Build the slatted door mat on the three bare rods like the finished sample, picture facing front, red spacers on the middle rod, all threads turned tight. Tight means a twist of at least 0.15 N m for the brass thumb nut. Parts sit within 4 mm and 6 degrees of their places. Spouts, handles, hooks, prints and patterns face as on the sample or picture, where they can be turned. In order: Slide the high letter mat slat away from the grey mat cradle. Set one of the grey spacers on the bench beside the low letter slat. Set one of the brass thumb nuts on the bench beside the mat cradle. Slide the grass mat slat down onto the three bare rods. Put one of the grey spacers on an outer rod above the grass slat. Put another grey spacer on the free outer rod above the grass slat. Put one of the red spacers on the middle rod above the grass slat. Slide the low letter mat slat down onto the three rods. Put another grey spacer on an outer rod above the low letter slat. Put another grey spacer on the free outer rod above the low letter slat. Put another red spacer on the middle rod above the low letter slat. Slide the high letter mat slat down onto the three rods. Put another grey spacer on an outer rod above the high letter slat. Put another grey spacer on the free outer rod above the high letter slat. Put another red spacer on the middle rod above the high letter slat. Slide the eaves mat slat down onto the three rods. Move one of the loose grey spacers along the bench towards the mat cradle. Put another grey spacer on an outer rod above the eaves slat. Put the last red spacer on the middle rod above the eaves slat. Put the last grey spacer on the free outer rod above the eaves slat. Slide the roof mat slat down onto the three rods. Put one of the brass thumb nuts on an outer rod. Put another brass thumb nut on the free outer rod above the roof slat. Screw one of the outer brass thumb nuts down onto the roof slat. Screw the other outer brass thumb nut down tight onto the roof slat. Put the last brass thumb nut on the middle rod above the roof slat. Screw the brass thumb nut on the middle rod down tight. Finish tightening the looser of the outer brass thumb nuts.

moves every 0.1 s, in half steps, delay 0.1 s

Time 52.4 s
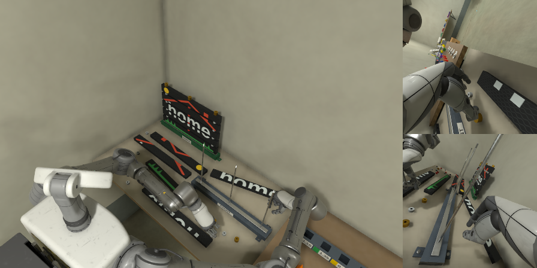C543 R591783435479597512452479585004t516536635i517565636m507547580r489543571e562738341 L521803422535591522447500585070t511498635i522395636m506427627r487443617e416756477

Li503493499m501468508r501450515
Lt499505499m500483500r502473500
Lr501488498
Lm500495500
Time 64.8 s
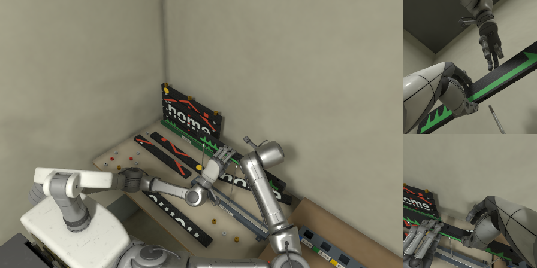C543 R559710447467589531568500574039t514523634i525578635m507578635r489543571e564700330 L540725462568500573500600500040t514478634i525423635m507422635r490422632e427767460

L495504497t503463488
L495508497498500498500t503463488
L496510499t503463488
L496508499t503463488
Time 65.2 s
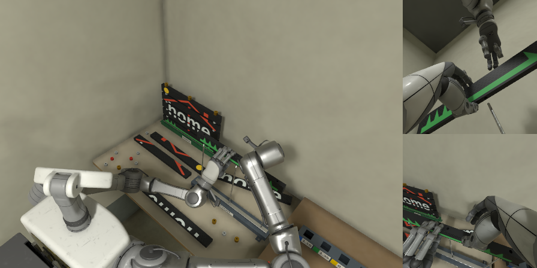C543 R559710447467589531568500574039t514523634i525578635m507578635r489543571e564700330 L540728462568501573500600499040t514478634i525423635m506422635r490422632e427768460

L496508499t503463488e502498502
L496508499t503463488m500510497e502498502
L496508501t503463488e502498500
L496506499t503463488
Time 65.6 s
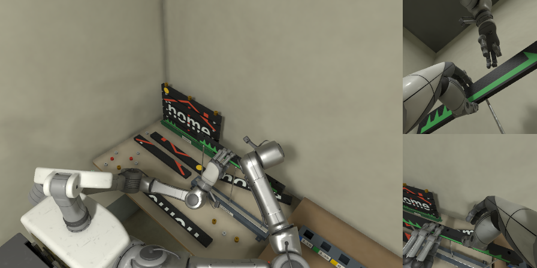C543 R559710447467589531568500574039t514523634i525578635m507578635r489543571e564700330 L540730462568501573500600499040t514479634i525423635m507422635r490422632e427769460

L496506499t503463488
L496504499t503463488
Lt503463488
L498498498t503463488
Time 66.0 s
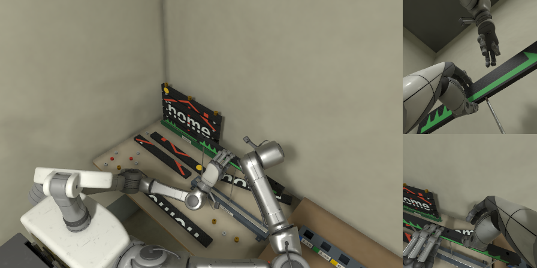C543 R559710447467589531568500574039t514523634i525578635m507578635r489543571e564700330 L540731462568501573500600499040t514479634i525423635m507422635r490422632e426769460

Lt503463488
Lt503463488
Lt503463488i498520495
R494498501 Lt503463488
R486502509 L496500499t503463488
R474506520 L496502501t503463488
R460510532 L496504501t503463487
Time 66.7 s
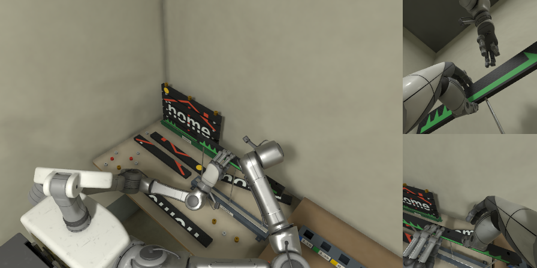C543 R558711448467589531568500574039t514523634i525578635m507578635r489543571e565701332 L540732461568501573500600499040t514479634i525423635m507422635r490422632e426769459

R452516540e502510545 L496506501t503463487r499506498
R457528537 L496508499t503463488
R467538526 L496510499t503462488
R480546513 L497508497t503462487r500505499
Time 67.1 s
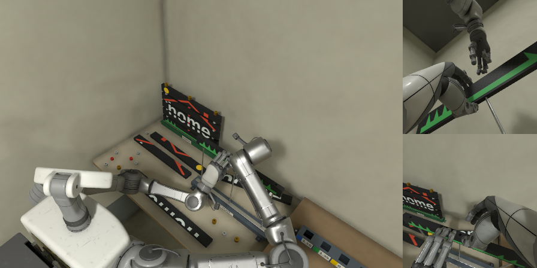C543 R550716456467589530568500574039t514523634i525578635m507578635r489543571e565704339 L540734462568501573500600499040t514479634i525423635m507422635r489422631e426770459

R491552504 L498510498t503463488
R496552501 L498506498t503462488
R496546499 Lt504463488
R496536499 L496500501t504463488
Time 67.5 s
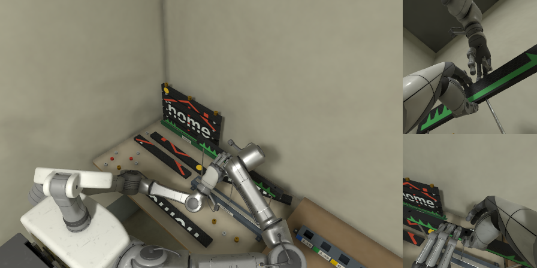C543 R548727457467589531568500574039t514523634i525578635m507578635r489543571e565710338 L540736461568500573500600500040t514479634i526423635m507422635r489421631e426770459

R496528499t500502500i500498500m500499500 Lt504462488
R496518501t501505500i500495500m500496500 Lt504463488
R496510501t501505500 Lt504463488
Rt501505500i500495500m500496500 Lt504463488
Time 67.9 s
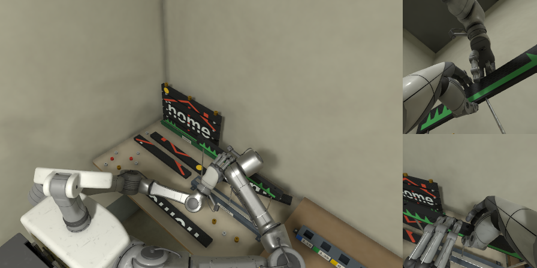C543 R548732457467589531568500574033t515526634i525575635m507576635r489543571e565712338 L540736461568500573499600500040t514479634i526423635m507422635r489421631e426770459

Rt501504500i500495500m500496500 Lt504463488
Rt501503500i500495500m500496500 L495496497497500497500t504462488
Rt501503500i500495500m500496500 Lt504462488
Rt501503500i500495500m500496500 Lt504462488
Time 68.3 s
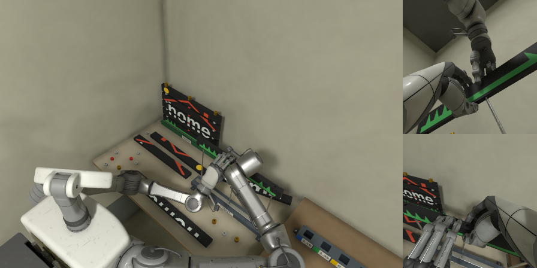C543 R548733457467589531568500574023t515531634i525569635m507571635r489543571e565712338 L540736462568501573500600499040t514479634i525423635m507422635r489422631e426771459

Rt501503500i500495500m500496500 Lt504462488
Rt501504500i500499500m500496500 L498496500t504462487
Rt500499500m500495500 Lt504462487
Rt500501500i500497499m500499500 L498496498502500500500t503471492i498515496m499508498r500504499
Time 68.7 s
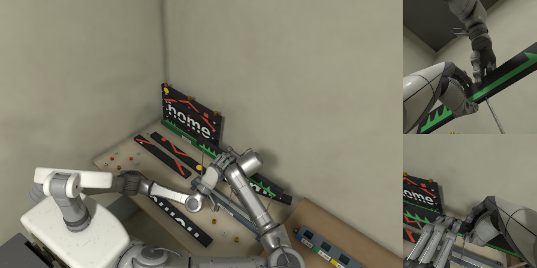C543 R548732457467589531568500573018t516533634i526567636m507567636r489543571e565712338 L540736462568501573501600498040t514479634i525423635m507422635r489422631e426771458

Rt501513496i499490497m499494497r500500498 Lt501490498i499505499m500503499r500501500
Rt503528490i498484495m499489494r500500497 L496496501500500500500t500501500i500499500m500499500r500499500
Rt504536484i496481493m499484492r500500497
R496498499t504535485r500500497 Li500499500m500499500r500499500
